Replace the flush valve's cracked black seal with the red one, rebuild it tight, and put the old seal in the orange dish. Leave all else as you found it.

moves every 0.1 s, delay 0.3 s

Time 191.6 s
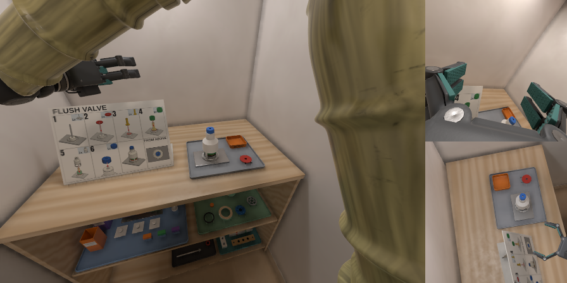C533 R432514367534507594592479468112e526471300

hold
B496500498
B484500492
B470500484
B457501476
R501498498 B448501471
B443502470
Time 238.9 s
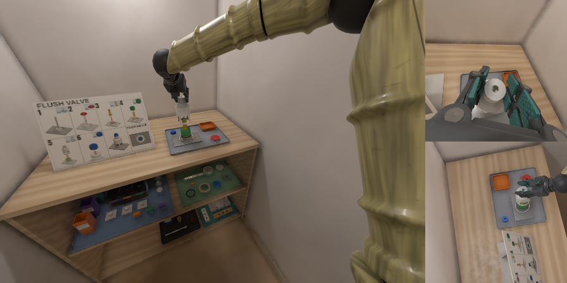C533 R462544428500567574600500499039e560479319

R492497540500509500500
R491514547500510500500
R491523544501510499500
R493531534502511499500
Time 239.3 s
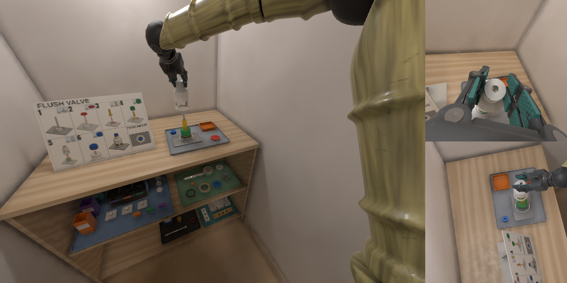C533 R461530433505567574600500493039e555479319

R495540525502511500500
R497547515501510500500
R500549507501509500500
R500550501501509500500
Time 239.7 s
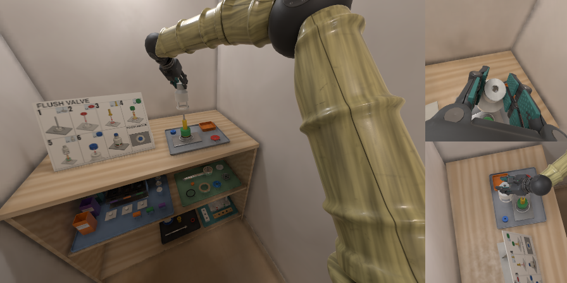C533 R457542452518568571597500476039e535493331

R500550499500509500500
R500542499500507500500
R501534499500506500500
R501523499e490508503
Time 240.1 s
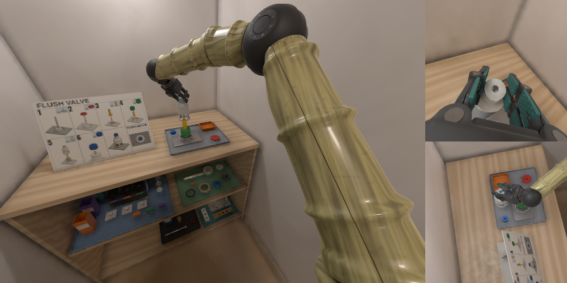C533 R457563455528567569593500463039e528501336

R499516500
R499508499
hold
hold
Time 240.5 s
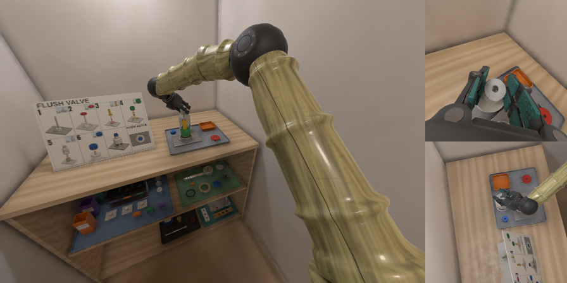C533 R457576455532567567590500456039e524504338

hold
R500499500500500500513
hold
hold
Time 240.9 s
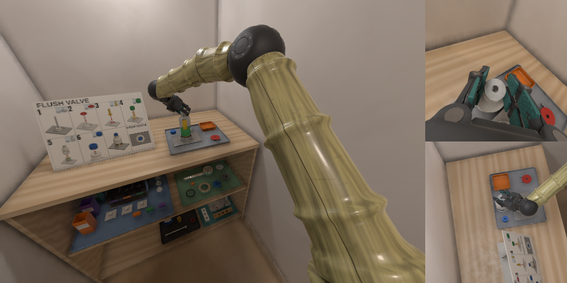C533 R457577454532567567590500456039e524504338

hold
R499499499
R497492494500498500500
R494483488500496500500
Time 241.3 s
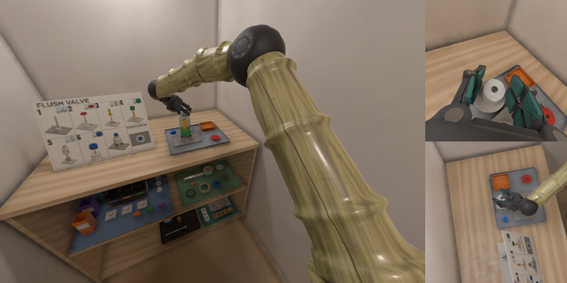C533 R457577455532567567590500456052e524504338

R491472481500494500500
R488466476500492500500
R488464472500491500500
R491466469499490500500
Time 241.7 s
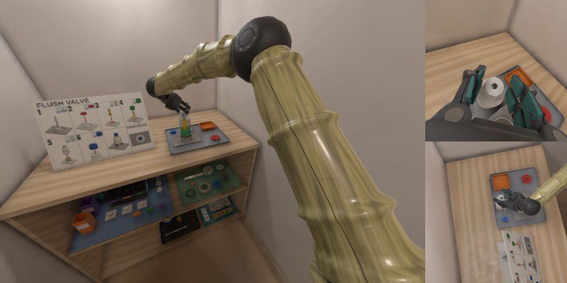C533 R455570450529567569592500461052e526499335

R499477464499489500500
R507490459500489500500
R515503458500490500500
R519513460499490500500
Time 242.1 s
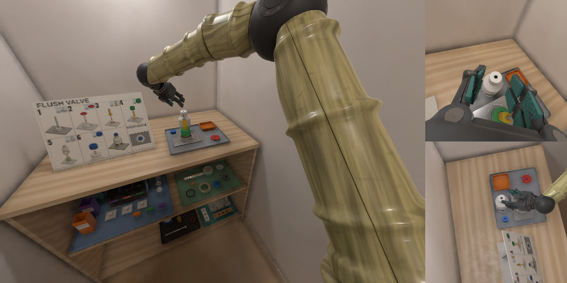C533 R451557436518567572597500475052e535487326

R519522467499490500500
R518527474499490500500
R512525487499492500500
R506520498499495500500e508502504
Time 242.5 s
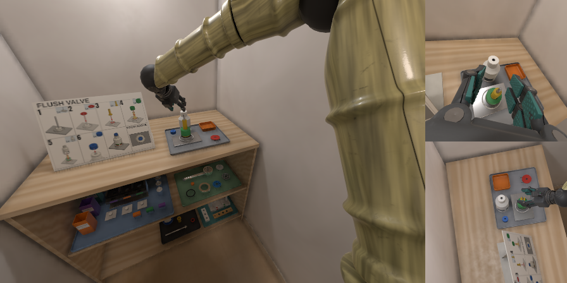C533 R458561420507566575600500491052e550479318

R501512502
R499505500499499499500
hold
hold
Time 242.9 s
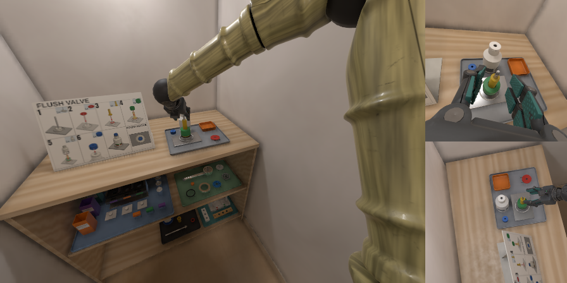C533 R462570417501566575600500499052e555479319

R500506507500500500497
R500512513
R501518520
R501519522
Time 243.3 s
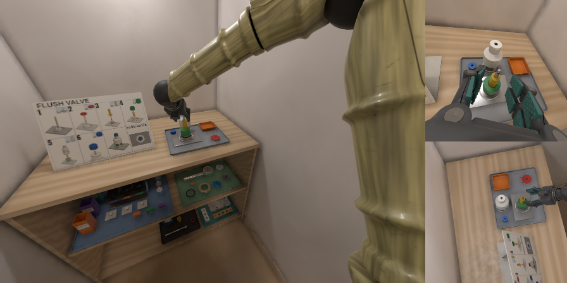C533 R462571418501567574600499499049e554480320

R500517518
R500512513
R500505506
hold
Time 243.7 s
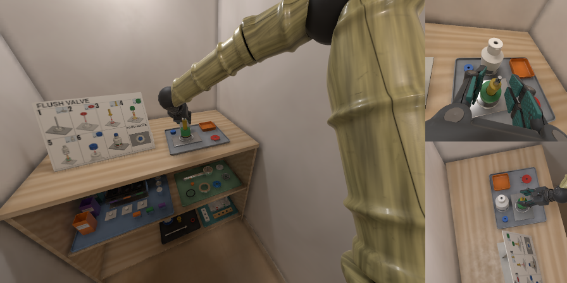C533 R462579426501567574600499499049e552485326

R500500500
R500500500
R500500500500500500468
hold
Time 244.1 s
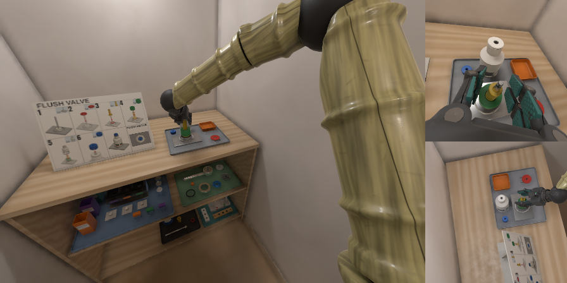C533 R462580428501567574600500499049e551486327

hold
hold
hold
hold
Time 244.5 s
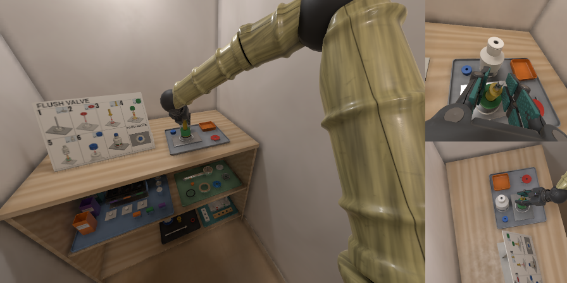C533 R462580428501567574600500499023e551486327

R500498500500500500491
R500487500
R500474500
R500461499
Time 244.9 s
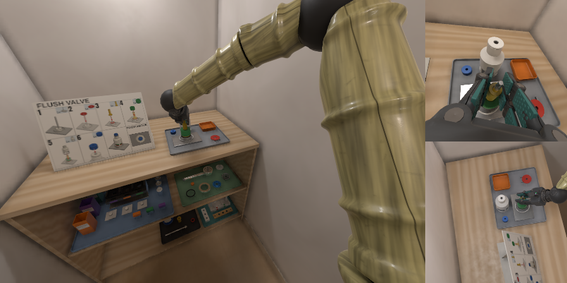C533 R462580428501567574600500500023e552486327

R500454500
R500452500
R499452500
R500452500
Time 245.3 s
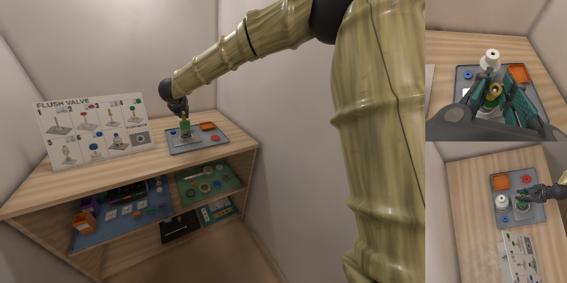C533 R462568428501567574600500500023e554484324

R498455501500499500500
R491466509500496500500
R482479518500494500500
R473500527501493500500
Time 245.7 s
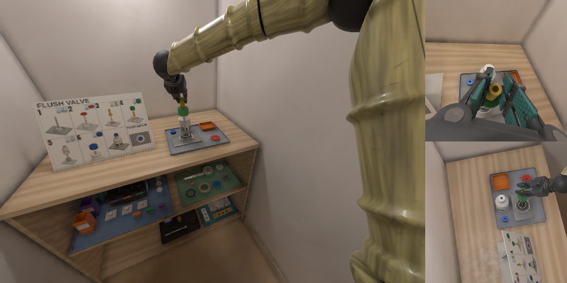C533 R462545428500567574600500500023e559479319

R467515532501493500500
R465522534501494501500
R465523534501494501500
R466522533501494500500
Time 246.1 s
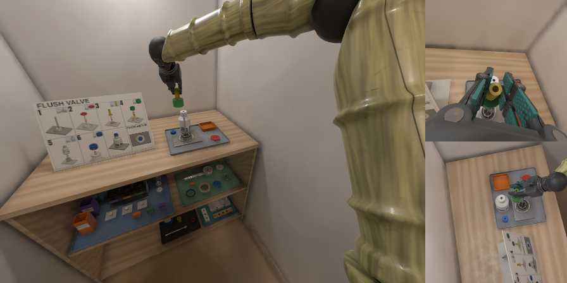C533 R451543438494568573600499509023e552486327

R465522533501493500500
R465525533501493501500
R467529532501493501500
R471534529502493501500
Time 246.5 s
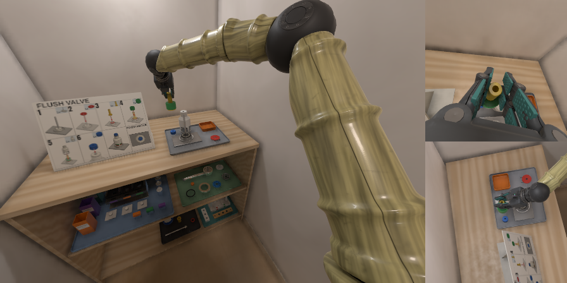C533 R436552453487568572598499518023e539500339

R474539525502493500500
R480544518501493500500e483532514
R486547512501493501500
R492544506501494501500
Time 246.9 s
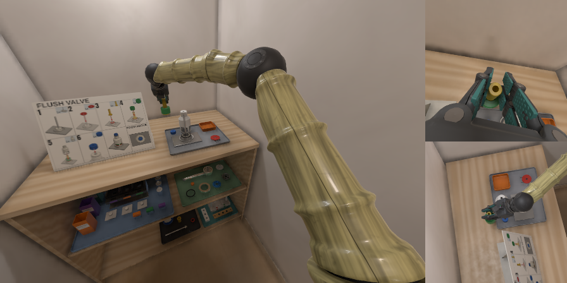C533 R425564464480567571596500527023e530513346

R497538503500495500500
R499527501
R499519499
R499509499
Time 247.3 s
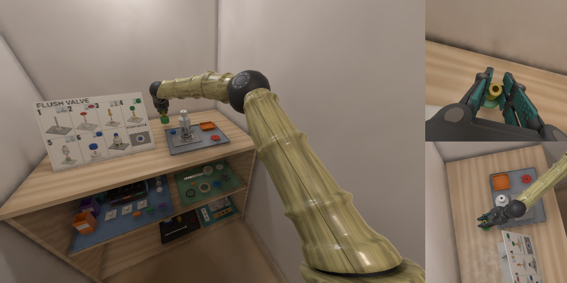C533 R420584469473567569593500536023e526527352

hold
hold
hold
R500500499500500500540
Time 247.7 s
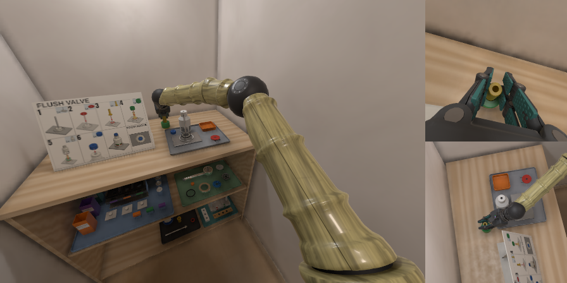C533 R419590469473567569593500537023e526529353

R500500499500500500540
R500499500500500500540
R500499500500500500523
R500500500
hold
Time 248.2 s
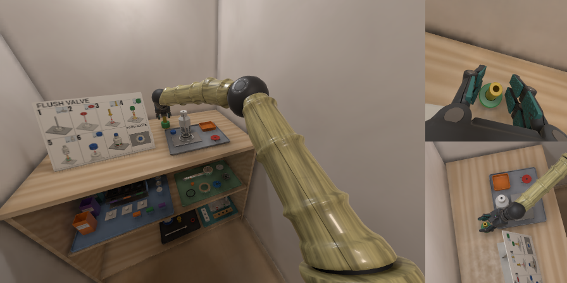C533 R419590469473567569593500537062e526529353

R501494498
R503484493500501500500
R505471487501503500500
R506462483501504500500
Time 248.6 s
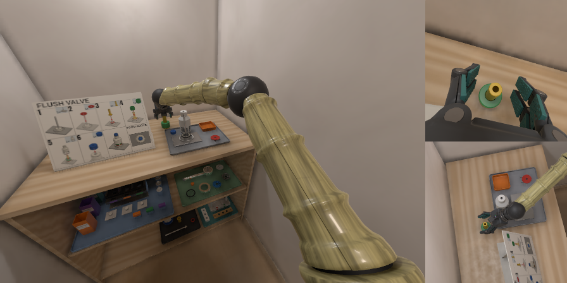C533 R419589469473567569593500537074e526529353

R507457481500504500500
R508455481500504500500
R509455479500505500500
R509456477501505500500e508466479
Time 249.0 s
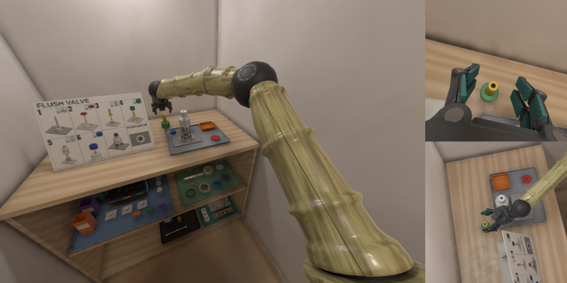C533 R422577463476566571594500533074e529520350

R514463473501505500500e512465477
R521473468500505500500e519464476
R526486464500505500500
R529498461500505500500
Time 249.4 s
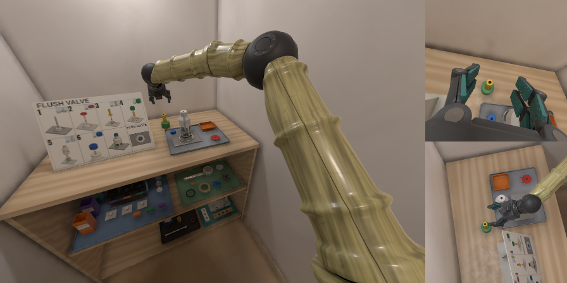C533 R427556452481565574597500525074e535502339

R530507461500505500500
R530509461500505500500
R531509462499505500500
R530509461499504500500
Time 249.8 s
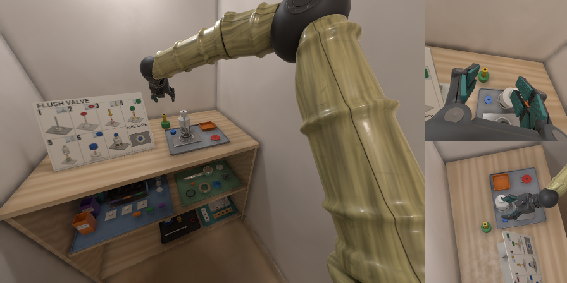C533 R439554436486564576598500518074e545488328

R530512462500504499500
R530516463500505499500
R526525469499506500500
R520536479500506500500e496495493
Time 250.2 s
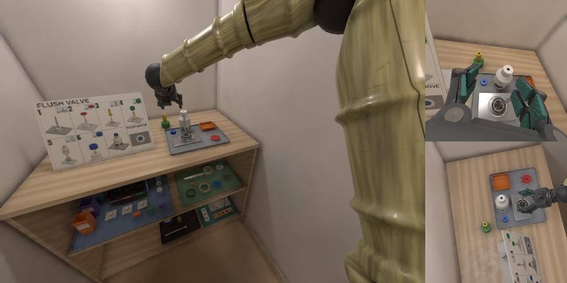C533 R450557422490563577599500513074e552480321

R513545491500506499500e486502503
R505547499500505499500e480509512
R502541504500504500500e481512515
R501531504500503500500
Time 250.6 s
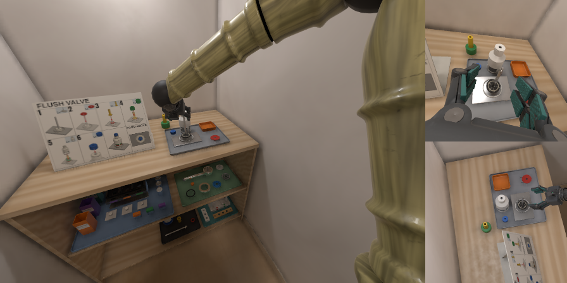C533 R461571411497562578600500504074e554476315

R500517502
R499507500
R500501500
hold
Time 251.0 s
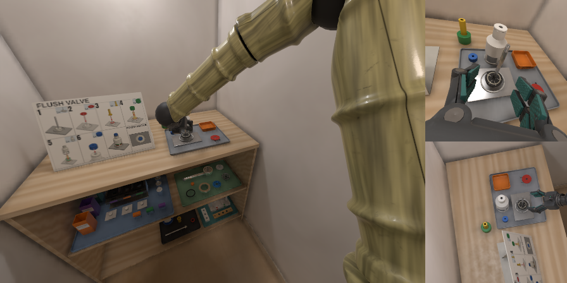C533 R462585412500562578600500500074e548480320

hold
R500508509500500500497
R500516519
R500522526
R501521526
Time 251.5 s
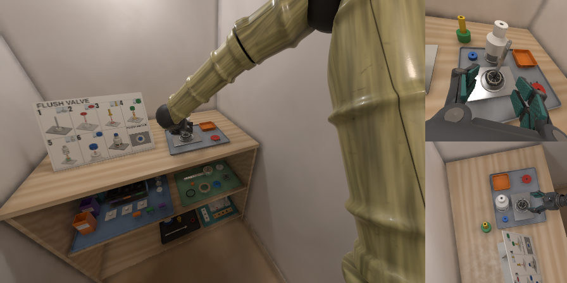C533 R462586412500562578600500500074e548481321

R501517522
R500513517
R500508509
hold
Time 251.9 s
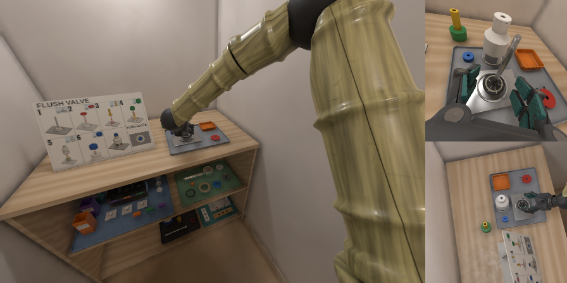C533 R462594423501562578600500499071e545488329

hold
R500499500500500500478
R500500500
hold
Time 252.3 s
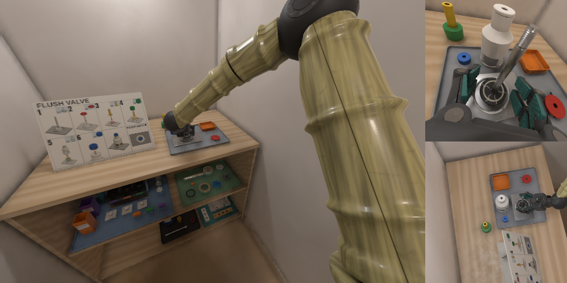C533 R462597426500562578600500500071e545490331

hold
R500498500
R500488500500500500492
R500476500
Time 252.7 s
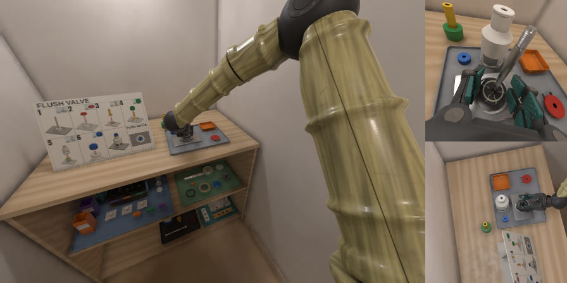C533 R462597426500562578600500500055e545490331

R500464499
R500457500e508484483
R499454500
R499453500
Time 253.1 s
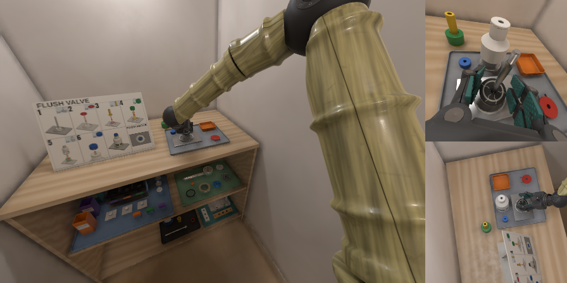C533 R462588426500562578600500500055e547487327

R500454500
R501456502499501500500
R508468510497502500500
R516482521495504501500
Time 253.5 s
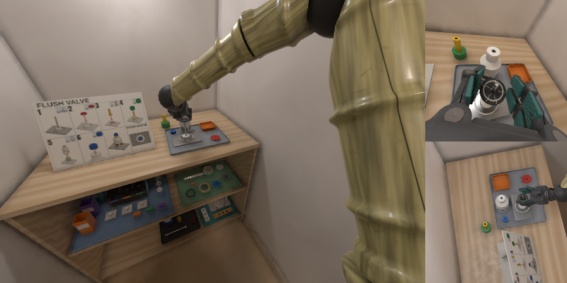C533 R462570426500562578600500500055e551482322

R524500531493504501500
R527512536493503501500
R529518537494503501500
R529519537495504501500
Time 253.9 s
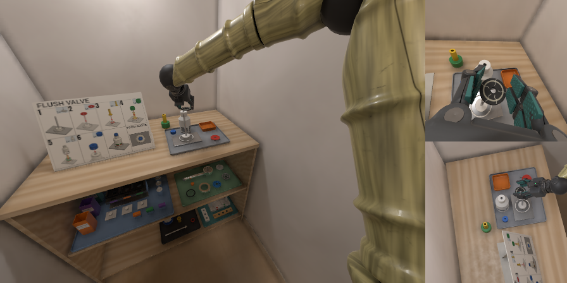C533 R468559434503568573600501495055e558483323

R528520536495504500500
R527523534494504500500
R525529532494504500500
R522534528494504501500
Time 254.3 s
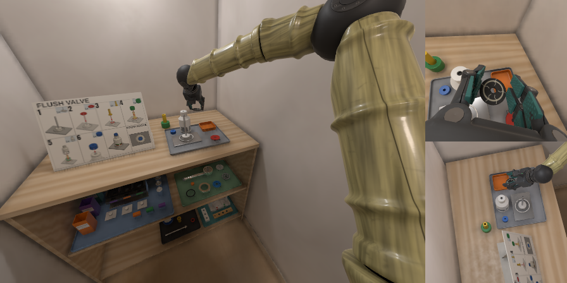C533 R480568450506575566599501490055e563493334

R517538521494504501500
R512540514494503501500
R506534507495502500500
R502524502497502500500
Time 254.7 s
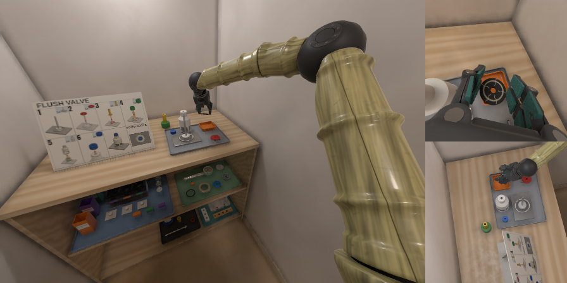C533 R490582462509581558599501484055e564506343

R500511500
hold
hold
R500500499
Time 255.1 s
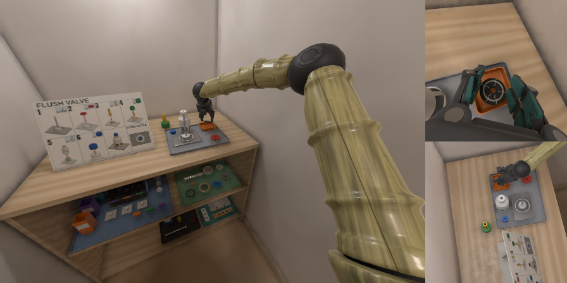C533 R491593464510584553598500481055e564512348

R499501500
R500509502
R500517503
R500520503
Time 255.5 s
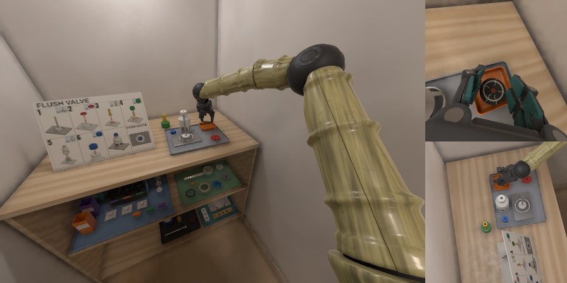C533 R491593464510584553598500481055e563512348

R499516501
R499508500
hold
hold
